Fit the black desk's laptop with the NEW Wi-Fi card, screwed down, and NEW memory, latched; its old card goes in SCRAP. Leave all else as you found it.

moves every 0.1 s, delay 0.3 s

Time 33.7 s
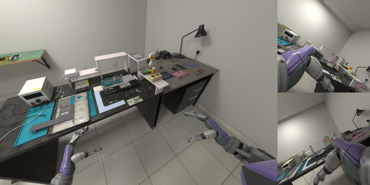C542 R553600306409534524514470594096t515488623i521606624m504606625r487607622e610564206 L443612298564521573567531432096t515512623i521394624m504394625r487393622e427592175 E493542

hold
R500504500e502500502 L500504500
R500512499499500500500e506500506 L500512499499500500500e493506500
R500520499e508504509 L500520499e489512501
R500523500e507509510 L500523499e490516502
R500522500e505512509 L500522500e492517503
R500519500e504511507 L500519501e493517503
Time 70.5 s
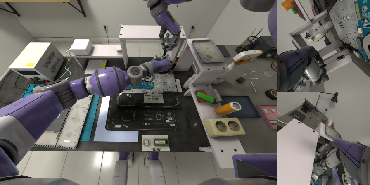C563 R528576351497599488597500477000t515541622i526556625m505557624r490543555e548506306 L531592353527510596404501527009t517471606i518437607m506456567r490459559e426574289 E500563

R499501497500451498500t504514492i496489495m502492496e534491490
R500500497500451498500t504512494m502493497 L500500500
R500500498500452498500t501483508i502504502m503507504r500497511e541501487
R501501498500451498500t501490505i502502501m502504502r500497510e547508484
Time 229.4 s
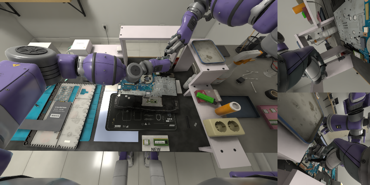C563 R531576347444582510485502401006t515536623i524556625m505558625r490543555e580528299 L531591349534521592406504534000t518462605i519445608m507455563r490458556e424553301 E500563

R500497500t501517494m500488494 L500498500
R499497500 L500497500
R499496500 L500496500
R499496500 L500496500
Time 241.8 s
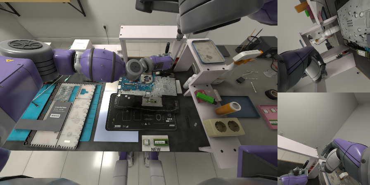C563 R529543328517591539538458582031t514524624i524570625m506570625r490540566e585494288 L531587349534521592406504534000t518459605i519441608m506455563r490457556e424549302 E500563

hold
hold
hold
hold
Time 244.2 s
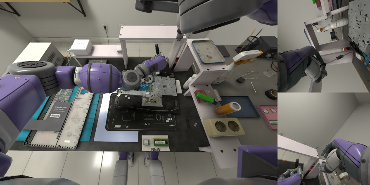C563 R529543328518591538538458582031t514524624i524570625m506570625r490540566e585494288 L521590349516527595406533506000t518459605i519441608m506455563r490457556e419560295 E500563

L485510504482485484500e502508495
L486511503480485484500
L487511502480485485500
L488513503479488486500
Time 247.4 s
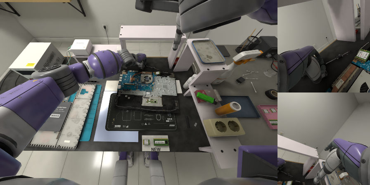C563 R529543328518591538538458582069t515490624i516603625m506544579r490540566e585494288 L507628369527596506459518411000t518459605i518441607m506455563r490457556e430566296 E500563

Re496485494
Re493475489
Re491472487
Re489471486
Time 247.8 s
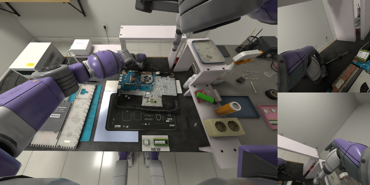C563 R529543328518591538538458582071t515488623i516603625m506543575r490540566e585494288 L507628369527596506459518411000t518459605i518441607m506455563r490457556e430566296 E500563

Re487471485
Re490479488
hold
hold
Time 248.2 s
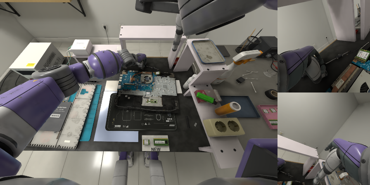C563 R530543328518591539538458582071t515488623i516603625m506543574r490540566e582482283 L507628369527596506459518411000t518459605i518441607m506455563r490457556e430566296 E500563

hold
Rt500503501i500497501 Lt502483489i505520485
Rt500508501i500491501 L500499500t500495497i501507496
Rt499511501i499488501 Lt500501500i500499500
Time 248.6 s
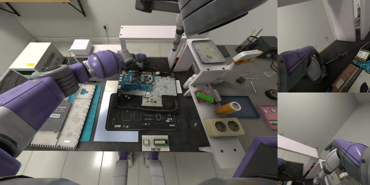C563 R530543328518591538538458582071t515488623i516603625m506543574r490540566e579477280 L507628369527596506459518411000t518459605i518441607m506455563r490457556e430566296 E500563

Rt499512500 L500499501t500501500
Rt500510497i500496498 L500499500t500502499i500498500
Rt500510491i500494490 L500498500t500502500i500497500
Rt501512483i500490485 L500496500t500508502i499494500m500501502r500501502
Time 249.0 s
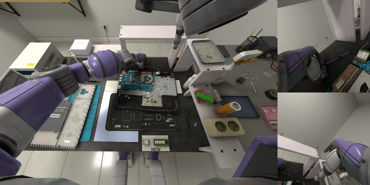C563 R530543328518591538538458582055t515498624i515592627m506543574r490540566e579477280 L507628369527596506459518411000t518461605i518441607m506455563r490457556e430565296 E500563

Rt501509486i501490484 L500494500t500510502i499494500m500502506r500501505
Rt501510491i502491491 L500490500m500502507r500501505e496492503
R500502500t500507498i500499500 L499486499m500501507r500501505
R499511503498498500500t500507498i501494499m500500499r500500499e502510507 L493483493500502500500t499502499m500500506r500501505
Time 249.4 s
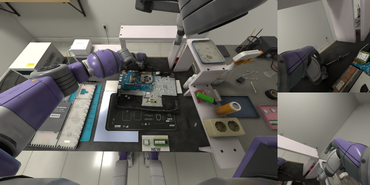C563 R530543328518591538538458582034t516513612i515581614m506543574r490540566e579477280 L507627369527596506459518411005t518466606i518436607m506455564r490457557e430565296 E500563

R498522506495497500500t500501499i500499498m501500500r500500501e507524516 L486482485501503500500r500502504
R497536510492495500500t501502499i501495497m500500501r500500501e510538523 L479482478502503500500
R496549513490493500500t500501500i500497499m500500501e510546524 L475481472502504500500t500501500
R496555514489492500500t500502500i500497500e508544520 L474482470502505500500r500500501
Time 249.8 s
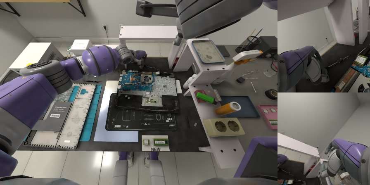C563 R529546328517591537536460584022t516522607i516574609m506543574r490540565e579479281 L505620367527596506457518411012t517472606i517433607m506457573r490459564e426562297 E500563

R495555513489492500500i501496499m500500499r500500499 L474484472502505500500
R495556514489491500500t501512496i502486495m500500497r500500497 L475491475501505500500
R495556514489491500500t501500500i500500501m500500499r501500500e496530512 L477500479501504500500
R495556514489492500500t500498501m500500501r500500501e495525511 L478507482501504500500
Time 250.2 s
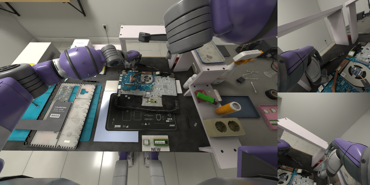C563 R527567333514596523527473592019t517523606i517570607m506543575r490540566e583496291 L494612356527596509452521415013t517473606i517433607m506457574r490460566e409559291 E500563

R495555514489492501500e492527511 L479511484501504500500
R497550515490493501500 L481512486501503500500
R499546515492494501500i500501500e499534505 L483512488501502500500
R503536514496496501500 L489513492500502500500
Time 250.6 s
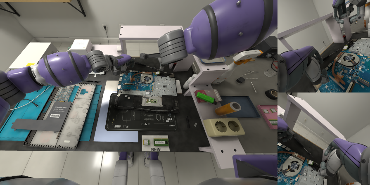C563 R525592339512599508516490598016t517525606i517568608m506543574r490540566e582509297 L484612347528596509447523418013t517473606i517433607m506457574r490460566e397556282 E500563

R507526513499499500500 L494511497
R507518511 L498508499
R505512507 L500506499
R503505504
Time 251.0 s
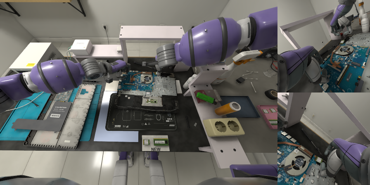C563 R526611345512599499508500600017t517524606i517570608m506543574r490540566e580523299 L478618343528595510444524421013t517473606i517433607m506457574r490460566e392557277 E500563

L500501500
R500500500
hold
hold
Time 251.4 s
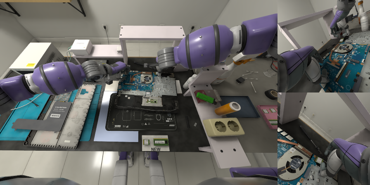C563 R527615348512599499509500600017t517524606i517570608m506543574r490540566e580527299 L477620342528596509444524420013t517473606i517433607m506457574r490460566e392558277 E500563

R500503500 L500502500t500495500i500505500
R500506500 L500504500
R501509501500499499500 L500507500
R502511501500499498500 L499511500t500499499i501502499
R502511500 L498511500t500491496i502510495m500500498r500500498
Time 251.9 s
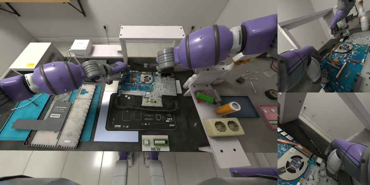C563 R527616347512599499509500600017t517524606i517570608m506543574r490540566e580527300 L477620342528596509444524420012t517472606i517434608m506457574r490460566e392558277 E500563

R502509500 L497509500t501484491i504518489m500500497r500500497
R501506501e503509498 Lt501480489i504519488m500500497r500500497
R501504501e505509497 L499506501t497507504i498491505m500500502r500500502
Re503505498 Lt496511506m500500502
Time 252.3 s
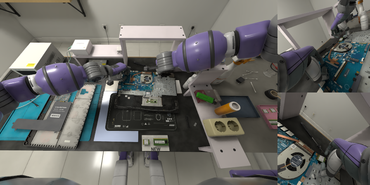C563 R528620348513599499508500600017t517524606i517570608m506543574r490540566e579530300 L478622342528596509444524420002t520466604i519440606m506457573r490460566e393559277 E500563

Lt496512506m500500502r500500502
Lt495512505m500500501
Lt496511505
Lt496511504
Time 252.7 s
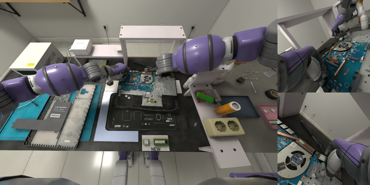C563 R528622348513599499508500600017t517524606i517570608m506543574r490540566e580533299 L478622342528596509444524420000t520462603i519442606m506457573r490460566e393559277 E500563

hold
Rt500503500i500497500 Lt496511503
Rt501508500i501491500
Rt501509500i501493500 Lt495511503
Rt500502499i500498499m500500499r500500499
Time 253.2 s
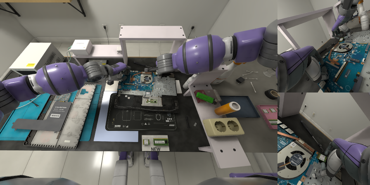C563 R528622348513599499508500600017t517524606i517570608m506543574r490540566e580533299 L478622343528595509444524420003t518466605i518438607m507457574r490460566e393559277 E500563

Rt500500499i500499498m500500497r500500497
Rt500500498i500498498 Lt496511502
Rt501504498i501496498m500500497r500500497 Lt496511501
Rt500503499i500497499m500500497r500501498 Lt496509500
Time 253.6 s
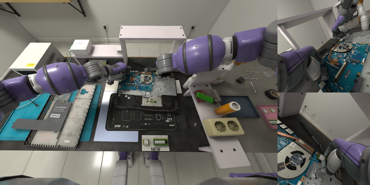C563 R528622348513599499508500600008t518531607i518564608m506543574r490540566e580533299 L478622343528596509444524420004t518467605i518438607m507457574r490460566e393559277 E500563

Rr500501498
Rt500504499i500496499 Lt497509501
Rt501505499i501495499m500500499r500500499 Lt497509502
Rt500505498i501494498m500501498r500500498
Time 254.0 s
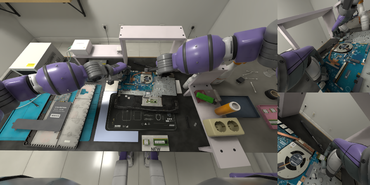C563 R528622348513599499508500600007t518531605i518563607m506543570r490540562e580533299 L478622343528596509444524420004t518467603i518438607m507457574r490460566e393559277 E500563

Rt500506497i501493497r500501498
R500500500t500507497i501492497m500500498
R501499500t501508497r500501499
R503499500t501509496i502491496m500500498r500500499
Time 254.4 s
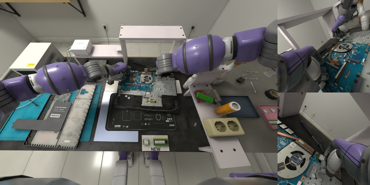C563 R528622348513599499508500600007t518531606i518563607m506544569r490541561e580533299 L478622343528596509444524420004t518467602i518438607m507457574r490460566e393559277 E500563

R506498500t501510495i502491496r500500498
R508498500i502490496m500501498 Lt497509503
R509497500t500511494i501489495
R509497500
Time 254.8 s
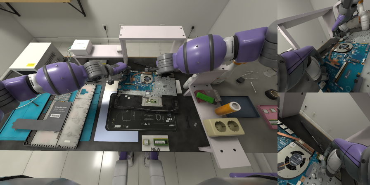C563 R529621348513599499507500600007t518532607i518563608m506544566r490542559e580533299 L478622343528596509444524420004t518467602i518438607m507457574r490460566e393559277 E500563

R509497501500501499500t499509495i501493496m500500499r500501499
Rt498506497i501496498m500500501r500501500
Rt498505497i501497498m500499502r500500502
R499500501m500499503r500499503
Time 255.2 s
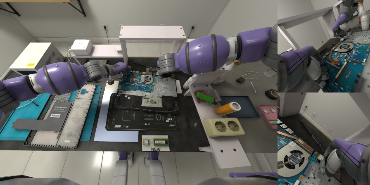C563 R530621347513599499507500600007t519531607i518561608m506545564r490542557e582532298 L478622343528596509444524420003t519466603i518438607m507457574r490460566e394559277 E500563

hold
Rm500500503r500499502
hold
hold
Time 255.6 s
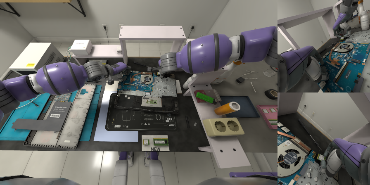C563 R532620347514599499508500600007t518532607i518562608m506544566r490542559e583532298 L478622343528596509444524420004t519466603i518438607m507457574r490460566e393559277 E500563

hold
Lt496509502
hold
R498500501
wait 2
R500500500
